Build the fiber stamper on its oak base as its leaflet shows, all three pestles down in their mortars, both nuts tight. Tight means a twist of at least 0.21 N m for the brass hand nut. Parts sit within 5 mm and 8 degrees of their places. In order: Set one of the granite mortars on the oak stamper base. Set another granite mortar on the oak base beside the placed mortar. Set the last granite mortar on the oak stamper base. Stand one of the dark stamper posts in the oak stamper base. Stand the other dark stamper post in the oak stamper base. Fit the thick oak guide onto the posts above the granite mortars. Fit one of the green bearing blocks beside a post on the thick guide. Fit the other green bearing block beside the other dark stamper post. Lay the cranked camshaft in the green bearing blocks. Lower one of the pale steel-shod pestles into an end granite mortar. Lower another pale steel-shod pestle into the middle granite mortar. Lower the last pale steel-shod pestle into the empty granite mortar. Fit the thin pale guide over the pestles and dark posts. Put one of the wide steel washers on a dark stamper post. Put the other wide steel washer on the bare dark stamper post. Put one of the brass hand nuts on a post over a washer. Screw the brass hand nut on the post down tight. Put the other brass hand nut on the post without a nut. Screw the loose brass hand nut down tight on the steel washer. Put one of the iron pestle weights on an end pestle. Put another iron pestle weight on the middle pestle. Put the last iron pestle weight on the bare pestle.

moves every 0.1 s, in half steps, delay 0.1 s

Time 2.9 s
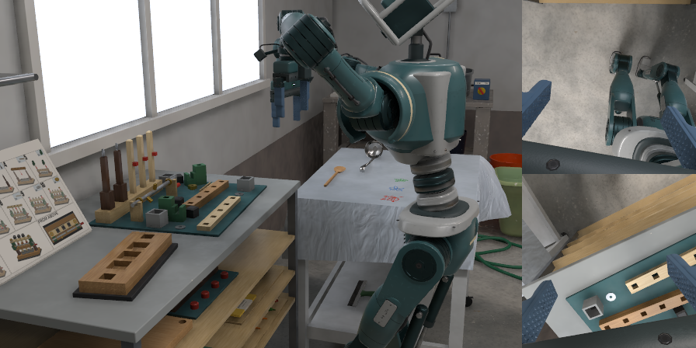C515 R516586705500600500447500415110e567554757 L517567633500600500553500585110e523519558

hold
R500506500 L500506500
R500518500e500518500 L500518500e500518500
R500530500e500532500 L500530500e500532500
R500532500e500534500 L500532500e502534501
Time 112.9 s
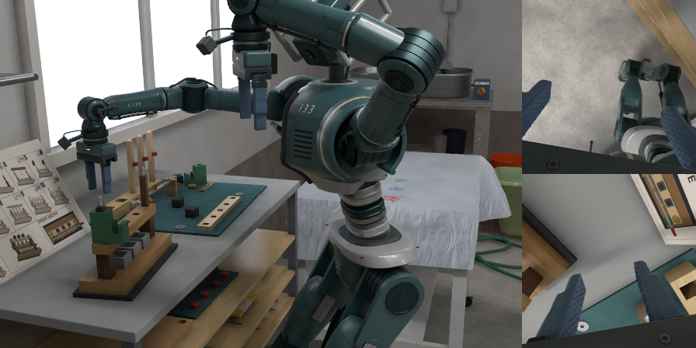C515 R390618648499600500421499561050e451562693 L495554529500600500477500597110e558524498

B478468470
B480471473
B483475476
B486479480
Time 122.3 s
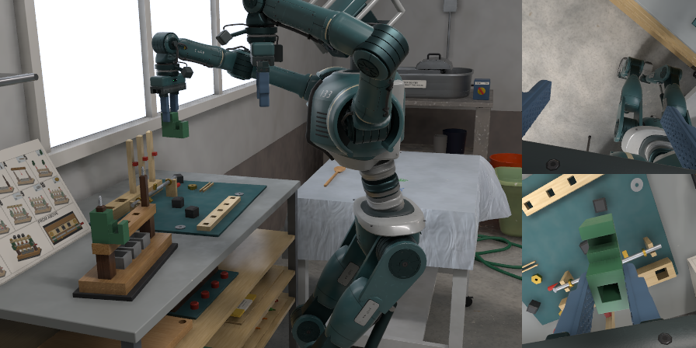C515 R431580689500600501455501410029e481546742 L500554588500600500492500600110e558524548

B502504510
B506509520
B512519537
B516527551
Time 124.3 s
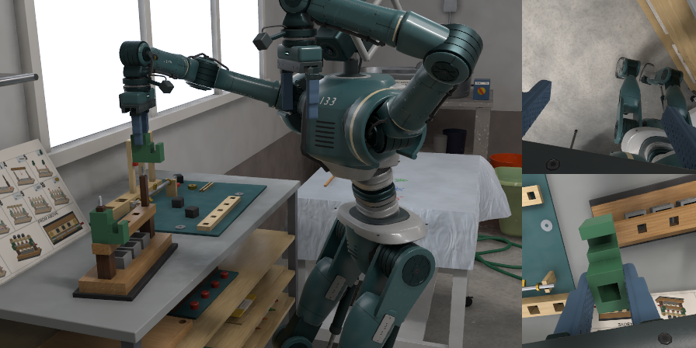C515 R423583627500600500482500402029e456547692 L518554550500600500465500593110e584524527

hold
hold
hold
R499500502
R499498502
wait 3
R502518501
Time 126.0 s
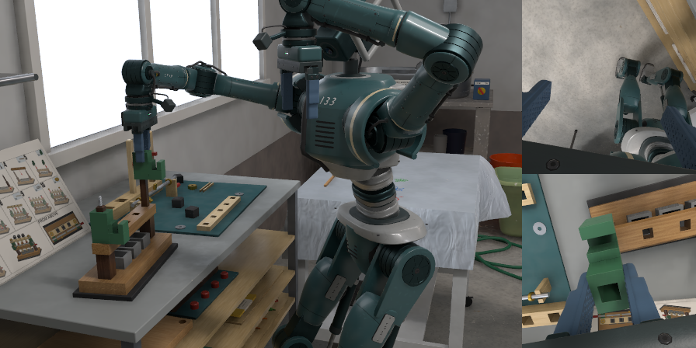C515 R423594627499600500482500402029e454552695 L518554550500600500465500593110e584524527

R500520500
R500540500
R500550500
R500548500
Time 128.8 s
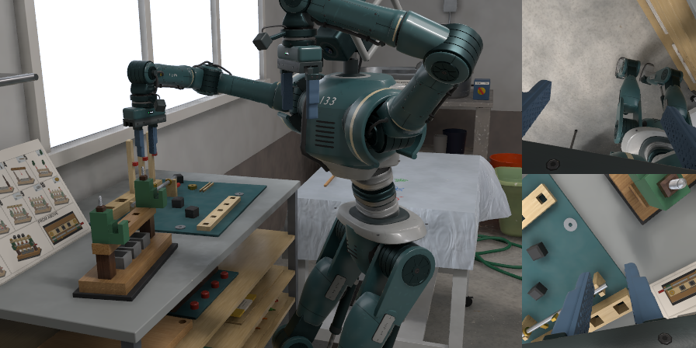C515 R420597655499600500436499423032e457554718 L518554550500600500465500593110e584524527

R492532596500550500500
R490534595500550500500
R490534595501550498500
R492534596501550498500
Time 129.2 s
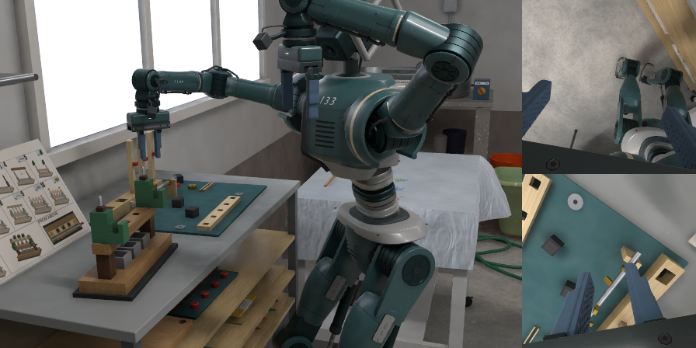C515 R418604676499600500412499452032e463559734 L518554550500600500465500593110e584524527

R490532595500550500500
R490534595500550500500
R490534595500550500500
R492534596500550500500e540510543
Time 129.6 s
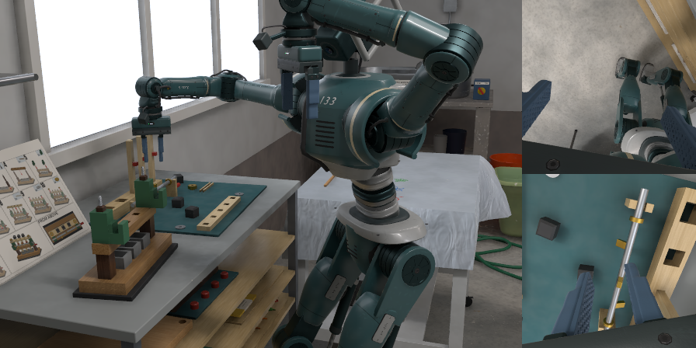C515 R416613700499600500400499493032e474564749 L518554550500600500465500593110e584524527

R492540592500548500500e537508537
R492550580500544500500
R493556561500532500500
R496556532500516500500
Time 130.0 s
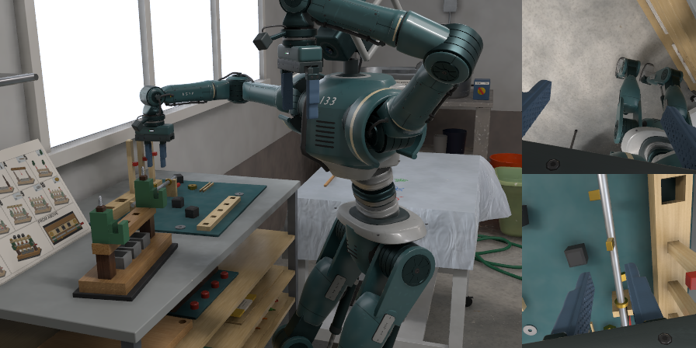C515 R414621716500600500403500523032e479566754 L518554550500600500465500593110e584524527

R499540511502506501500
R500518500
hold
hold
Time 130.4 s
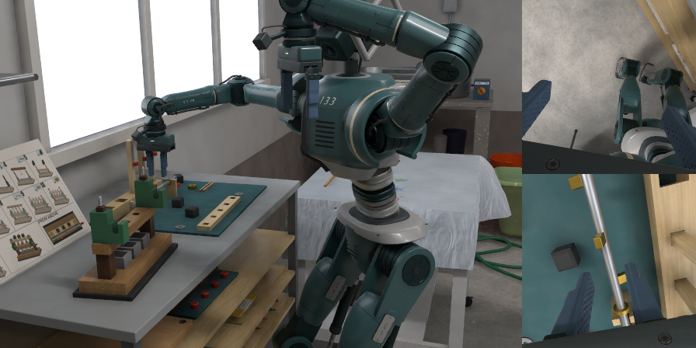C515 R414628718499600501404499527032e480568755 L518554550500600500464500593110e584524527

hold
R500520500
R499540502498498499500
R499550502
R500548500
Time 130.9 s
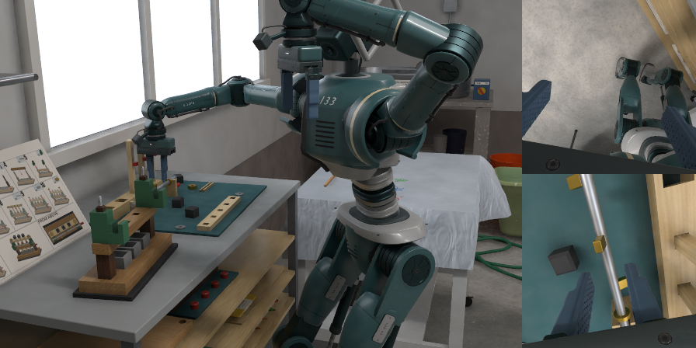C515 R414633718500600500404499527032e480569755 L518554550500600500465500593110e584524527

R501536498
R500524500
hold
R500504500
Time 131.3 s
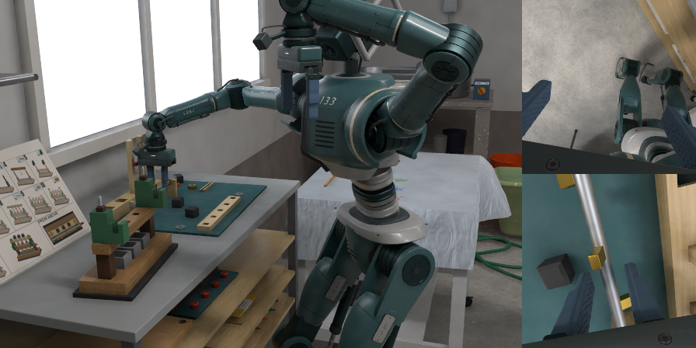C515 R414641718500600500404500526032e479571754 L518554550500600500465500593110e584524527

R500500500500500500468
hold
hold
hold
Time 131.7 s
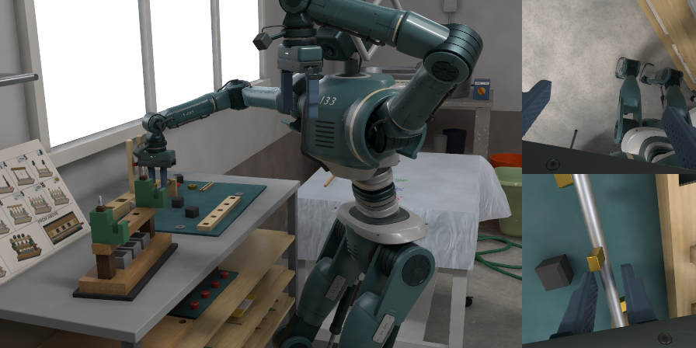C515 R414641718500600500404500526020e479571754 L518554550500600500465500593110e584524527

hold
hold
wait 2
R500470500
R500440496
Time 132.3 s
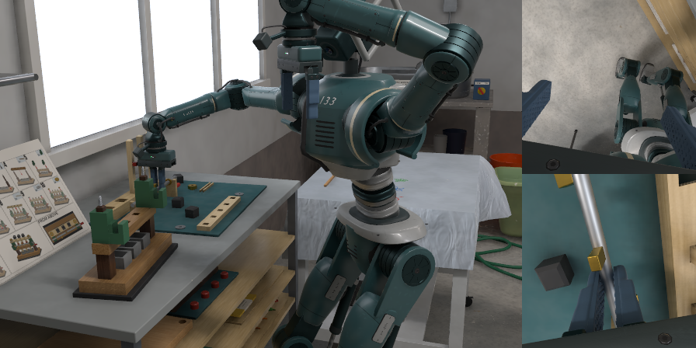C515 R414641718500600500404500526011e479571754 L518554550500600500465500593110e584524527

R503416479
R505410459
R507418435500498500500e478476478
R509434418e472476473
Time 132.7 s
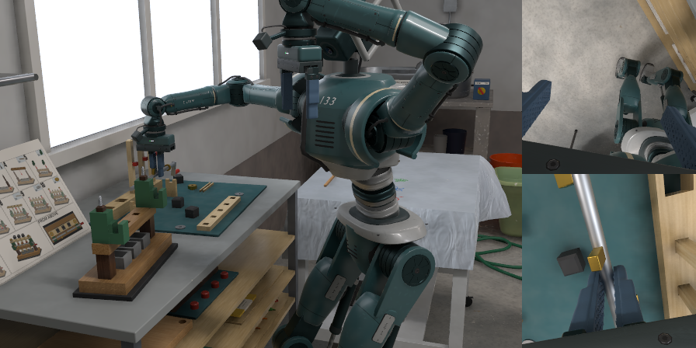C515 R415623712500600500404500526011e478567753 L518553550500600500464500593110e584524527

R511442407500496500500e467480465
R511444407e464478459
R511444407500498500500e464476454
R511444407500498500500e464474450
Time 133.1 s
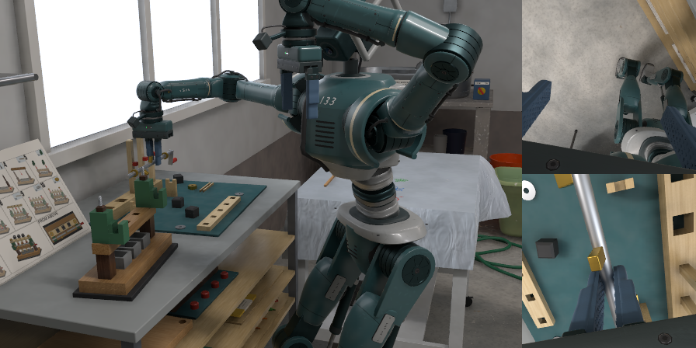C515 R417613695500600500403500525011e472563747 L518554550500600500465500593110e584524527

R511444407e466472446
R510444409500498500500
R511444407500496500500
R511446407
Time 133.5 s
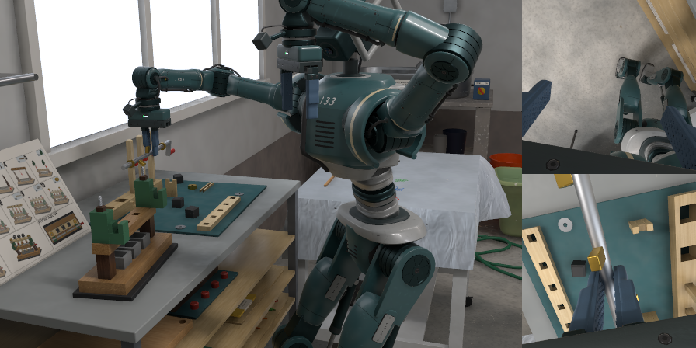C515 R419601675500600501403500524011e464557735 L517553550500600500465500593110e584524527

R511448407
R512454406499498502500
R513472399499496502500
R513488395
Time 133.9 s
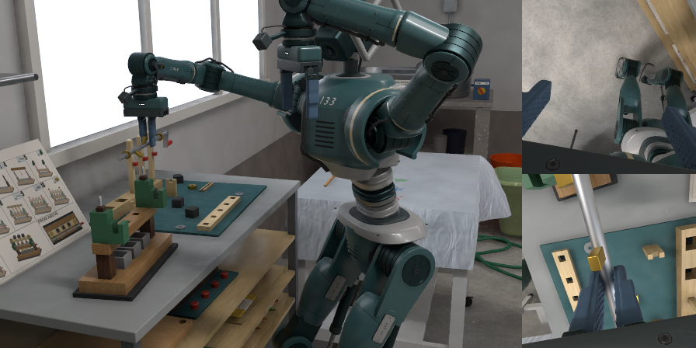C515 R422589652500600500402499521011e457550714 L517554550500600500465500593110e584524527

R513498395500498500500e488486411
R513500395500496500500e495488407
R512502394e500494406
R513504392e506496400
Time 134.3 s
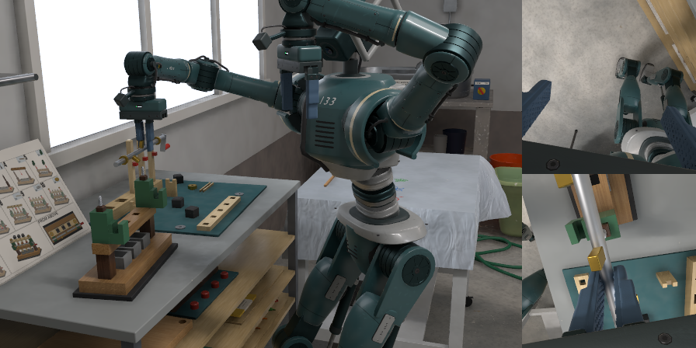C515 R425589629500600501402500519011e455548694 L517554550500600500464500593110e584524527

R512508394499498502500
R513516399499496502500
R509544423
R506572453
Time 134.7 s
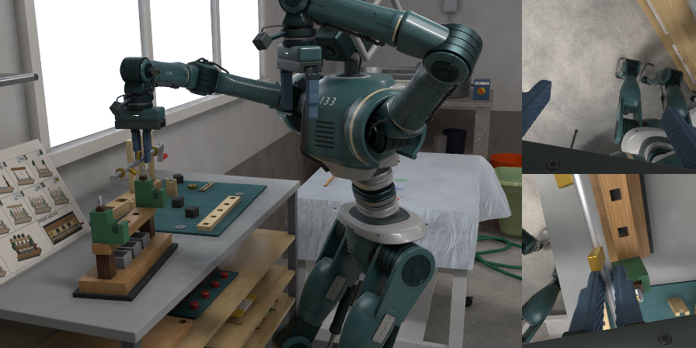C515 R427591609500600501402500518011e457549677 L518554550500600500465500593110e584524527

R500576479498500499500
R498560495
R499532502
hold
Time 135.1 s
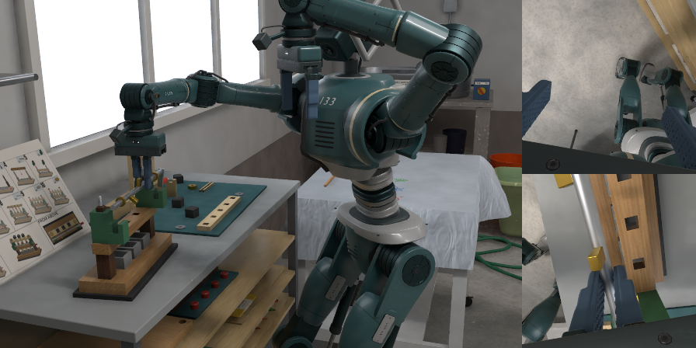C515 R427606602500600500402500517011e457556672 L517554550500600500465500593110e584524527

hold
hold
R500502500500500496500
R500510500499500493500
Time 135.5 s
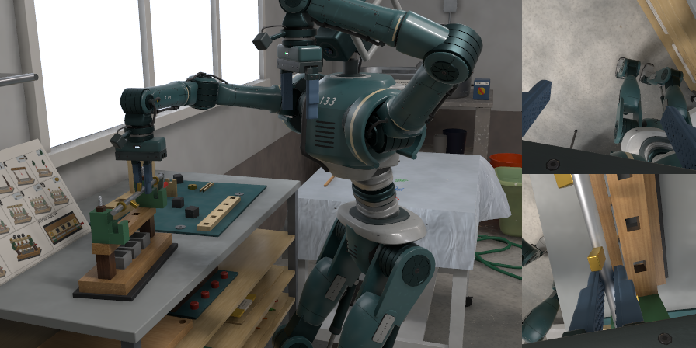C515 R427608602500600500402500517011e457557672 L517554550500600500465500593110e584524527

R500518500499500493500
R500522500
R500522500
R502518501
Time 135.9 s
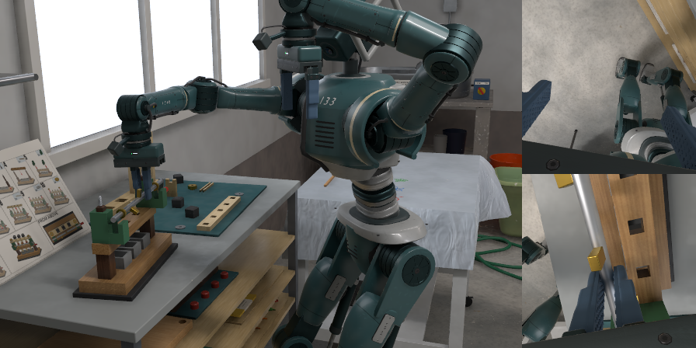C515 R427613602504600499402504517011e457560671 L517554550500600500465500593110e584524527

R502508501
R500500500
hold
hold
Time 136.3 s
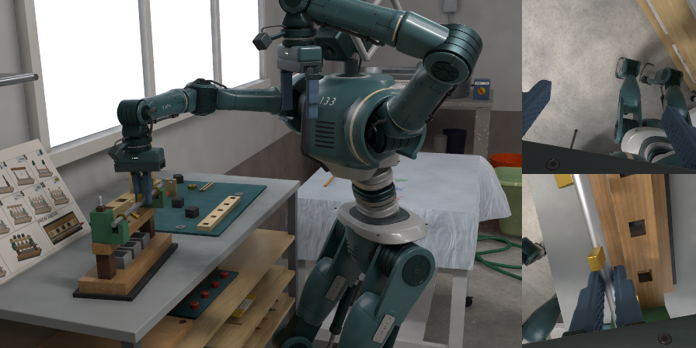C515 R427614602504600499402504517011e457561671 L517554550500600500465500593110e584524527

R504508500
R507516499
R504520500
R503516499
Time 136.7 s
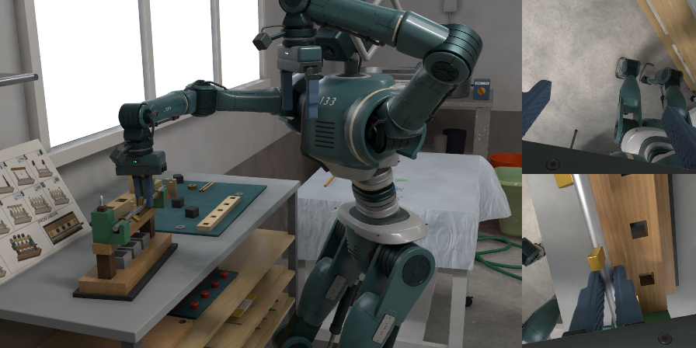C515 R428617602504600499402504517011e456562672 L517554550500600500465500593110e584524527

R503510499
hold
hold
R503502499501500498514
R502502501501500498512
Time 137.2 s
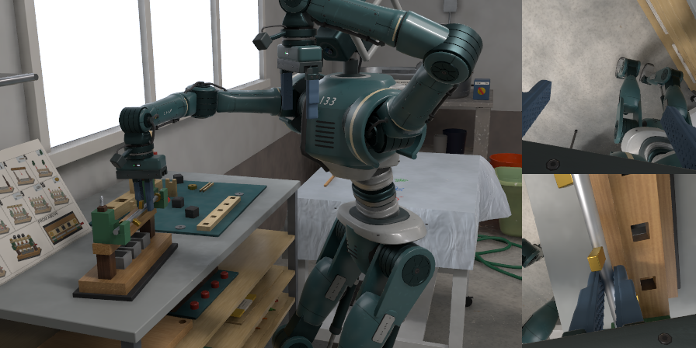C515 R428618602504600499402504517011e456563672 L517554550500600500465500593110e584524527

R500502500
hold
R500484500
R500456500
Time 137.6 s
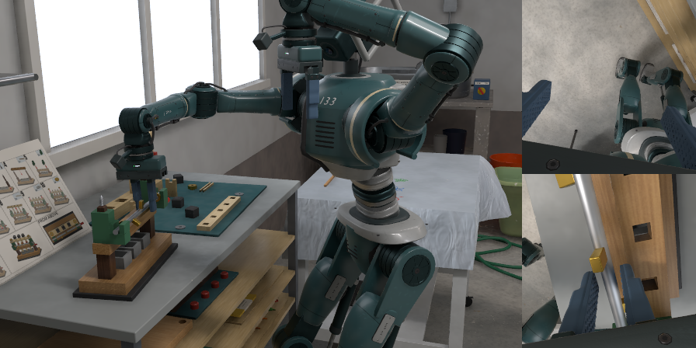C515 R428619602505600500402505517023e456563671 L518554550500600500465500593110e584524527

R498428508499502502513
R494410522501506503500
R489412544501516503500
R484430569502524505500
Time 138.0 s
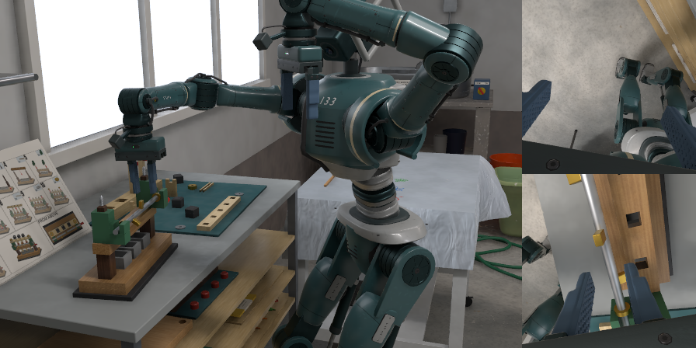C515 R427602605503600500402503521036e456554676 L518554550500600500464500593110e584524527

R478450588502530505500
R476464599503534504500
R475476601502536501500
R476486604502536501500
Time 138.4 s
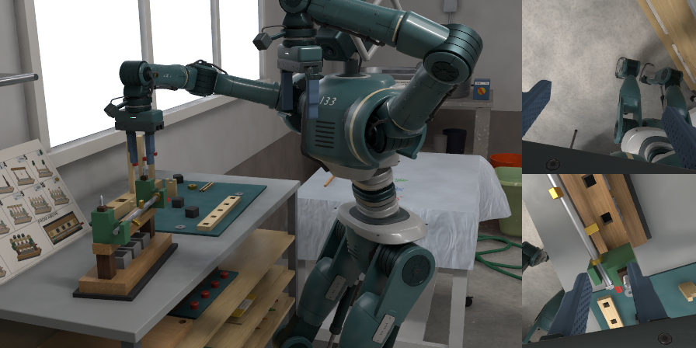C515 R423592625500600500410500543036e455550695 L518554550500600500465500593110e584524527

R476492604502536501500
R476496604500536500500
R475498605500536500500e515498580
R477498606501536498500
